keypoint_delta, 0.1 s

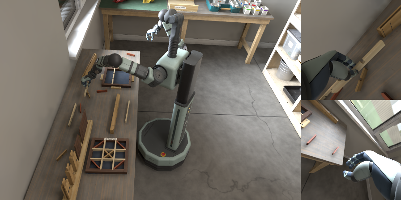R 68 1071 1910, 0 100 0, -87 0 48, 16, tips 13 25 104, 20 53 105, 5 54 105, -8 34 55. L -415 1199 1372, -1 100 1, 100 1 2, 3, tips 13 -29 104, 20 -45 106, 5 -45 105, -9 -36 47. Base. Camera 1277, 5 69 72, 100 -7 0

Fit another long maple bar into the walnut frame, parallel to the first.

R500500500504500498496500503t500500500i500500500m500500500r500500500 L516502551495500501504500502t501488496i498507498m499506497r500500500 B500500500
